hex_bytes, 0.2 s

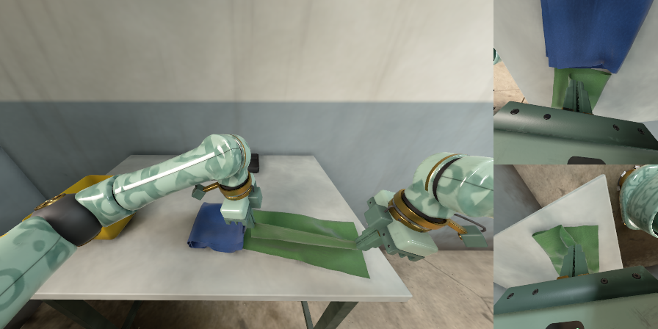R 260 343 221, -17 97 19, -22 15 -96, 1. L 8 345 281, 23 97 9, 22 -14 96, 2. Base. Head 0 32. Camera 1242, 0 52 85, 100 0 0

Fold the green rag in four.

8238A78A8800800800FFF8257688A3800800800F58800800800800800
